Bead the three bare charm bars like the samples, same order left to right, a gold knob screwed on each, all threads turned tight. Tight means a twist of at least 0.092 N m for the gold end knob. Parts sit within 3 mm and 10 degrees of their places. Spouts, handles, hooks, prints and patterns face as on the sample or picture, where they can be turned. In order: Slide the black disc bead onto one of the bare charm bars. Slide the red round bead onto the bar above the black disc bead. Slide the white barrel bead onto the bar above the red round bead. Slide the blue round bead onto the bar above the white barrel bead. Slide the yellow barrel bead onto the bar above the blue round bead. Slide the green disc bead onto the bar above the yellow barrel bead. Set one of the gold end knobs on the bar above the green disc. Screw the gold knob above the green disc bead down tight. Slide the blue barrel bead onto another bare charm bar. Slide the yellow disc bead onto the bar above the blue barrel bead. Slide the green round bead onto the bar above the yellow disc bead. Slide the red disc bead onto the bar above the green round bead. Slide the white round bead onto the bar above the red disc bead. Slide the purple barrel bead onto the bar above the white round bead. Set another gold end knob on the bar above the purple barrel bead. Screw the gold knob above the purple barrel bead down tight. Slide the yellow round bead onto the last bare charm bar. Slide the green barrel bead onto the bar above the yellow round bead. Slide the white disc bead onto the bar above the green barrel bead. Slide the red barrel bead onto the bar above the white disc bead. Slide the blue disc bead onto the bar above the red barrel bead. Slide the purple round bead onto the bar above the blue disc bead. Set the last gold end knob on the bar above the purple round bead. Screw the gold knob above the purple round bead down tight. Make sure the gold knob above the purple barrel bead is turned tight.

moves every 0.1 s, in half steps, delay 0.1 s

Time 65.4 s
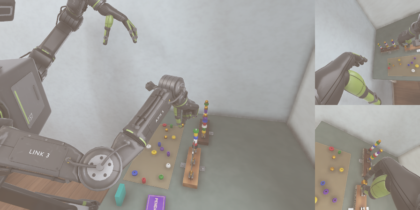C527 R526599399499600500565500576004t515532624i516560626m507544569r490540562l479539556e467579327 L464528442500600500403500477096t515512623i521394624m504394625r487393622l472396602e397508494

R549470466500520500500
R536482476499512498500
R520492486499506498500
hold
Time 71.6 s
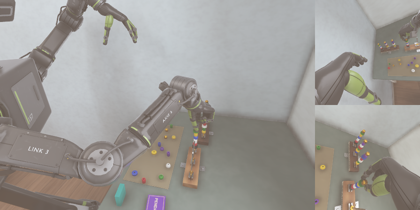C527 R535600394501600501572499569000t506536624i524556626m507544577r490540569l479539562e467577327 L464528442500600500403500477096t515512623i521394624m504394625r487393622l472396602e397508494

Rt508501500i495498499
Rt508502499i495497499
Rt508503499i496496499
Rt507504499
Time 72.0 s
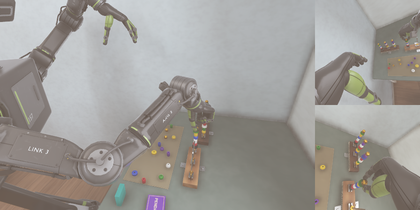C527 R535600394501600501572499569004t511533624i518559627m507544577r490540569l479539562e467577326 L464528442500600500403500477096t515512623i521394624m504394625r487393622l472396602e397508494

Rt504499500i498501500
Rt503496500i499504500
Rt502495500i500504500
Rt497497500i504503500
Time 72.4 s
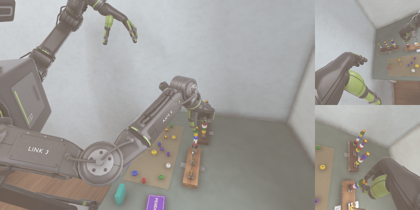C527 R535600394501600501572499569008t516530624i515562627m507544577r490540569l479539562e467577326 L464528442500600500403500477096t515512623i521394624m504394625r487393622l472396602e397508494

Rt491500500i509500500
Rt487505500i512496500
Rt488507500i510494500
Rt495507499i504494499
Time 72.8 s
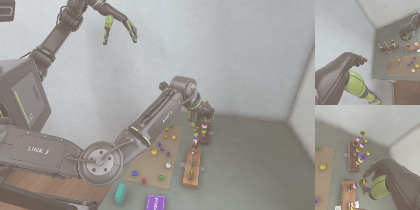C527 R535600394501600500572499569007t505531625i526561627m507544577r490540569l479539562e467577326 L464528442500600500403500477096t515512623i521394624m504394625r487393622l472396602e397508494

Rt501507499i498493498
Rt505506499i496493498
Rt505504500
Rt505502500i498497500
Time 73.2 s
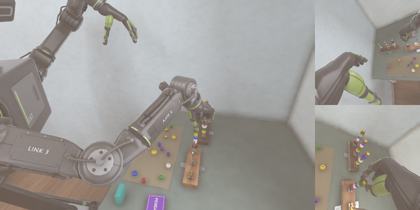C527 R535600394501600500572499569000t504538624i526554626m507544577r490540569l479539562e467577326 L464528442500600500403500477096t515512623i521394624m504394625r487393622l472396602e397508494

Ri497498500
Rt506501500i496499499
Rt507501500i495499499
Rt508501499i495498498
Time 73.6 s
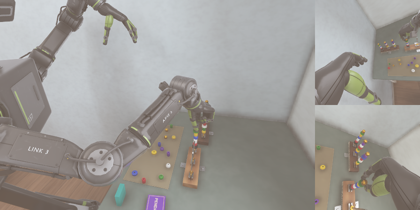C527 R535600394501600501572499569000t506536624i524556626m507544577r490540569l479539562e467577327 L464528442500600500403500477096t515512623i521394624m504394625r487393622l472396602e397508494

Rt508502499i495498499
Rt508503499i495497499
Rt508504499
Rt505500500i498500500
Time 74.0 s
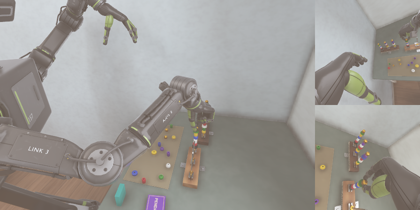C527 R535600394501600500572499569004t513533624i517559627m507544577r490540569l479539562e467577326 L464528442500600500403500477096t515512623i521394624m504394625r487393622l472396602e397508494

Rt503497500i499503500
Rt502495500i500504500
Rt499496499i502503499
Rt493499500i506501500
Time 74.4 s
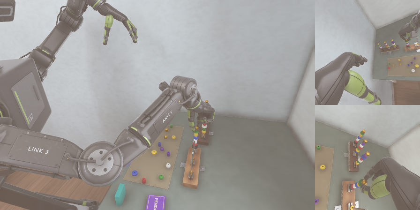C527 R535600394501600501572499569010t516529624i516563627m507544577r490540569l479539562e467577326 L464528442500600500403500477096t515512623i521394624m504394625r487393622l472396602e397508494

Rt488503500i511498500
Rt487506500i511495500
Rt492507500i507494500
Rt499507499i501493499
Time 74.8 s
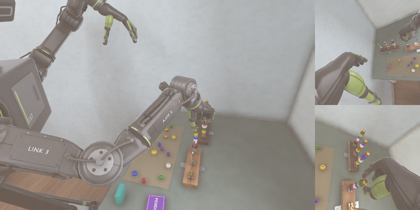C527 R535600394501600500572499569005t503532624i528560626m507544577r490540569l479539562e467577326 L464528442500600500403500477096t515512623i521394624m504394625r487393622l472396602e397508494

Rt504507499i497493499
Rt506506500i496494499
Rt505503500
Rt505502500i497498499
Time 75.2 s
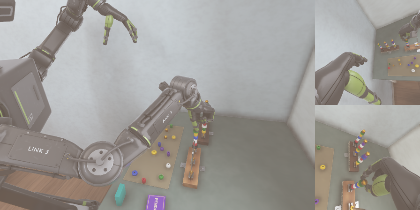C527 R535600394501600501572499569000t505537624i526554626m507544577r490540569l479539562e467577326 L464528442500600500403500477096t515512623i521394624m504394625r487393622l472396602e397508494

Rt505501500i496498499
Rt507501500i496499499
Rt507501499i495498499
Rt508502499i495498499
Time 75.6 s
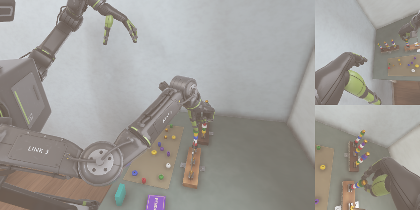C527 R535600394501600501572499569000t507535624i523557627m507544577r490540569l479539562e467577327 L464528442500600500403500477096t515512623i521394624m504394625r487393622l472396602e397508494

Rt509502499i495497499
Rt508503499
Ri498496499
Rt503499500i498501500
